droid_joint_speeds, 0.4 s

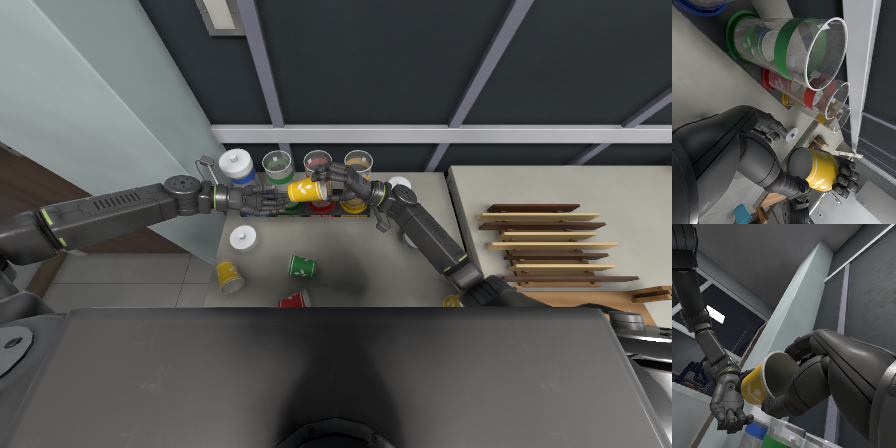R joints 15 22 -35 92 143 -53 -95, 426 36 218, 0 97 -25, 18 24 95, 54, tips 13 8 104, 18 74 105, 3 74 105, -10 71 102, -24 71 91. L joints 58 68 -93 106 159 -33 56, 432 139 193, 0 -97 24, -28 23 93, 63, tips 13 -2 105, 18 -77 106, 4 -77 105, -10 -78 102, -23 -77 91. Torso joints 810. Base. Head 0 63. Camera 116 1 648, 45 0 -89, 0 -100 0

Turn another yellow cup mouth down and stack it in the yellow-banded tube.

[0.00, 0.00, 0.00, 0.00, 0.00, 0.00, 0.00, 0.52, 0.000, 0.000, 0.000, 0.000, 0.000, 0.000, 0.000, -0.002, -0.002, 0.000, 0.000, 0.000, 0.000, 0.000, 0.000, -0.04, -0.01, 0.02, 0.14, 0.00, 0.19, 0.07, 0.22, 0.000, 0.000, 0.000, 0.000, 0.000, 0.000, 0.000, 0.000, 0.000, 0.000, 0.000, 0.000, 0.000, 0.000, 0.000, 0.000, 0.000, 0.000, 0.000, 0.00, 0.00]
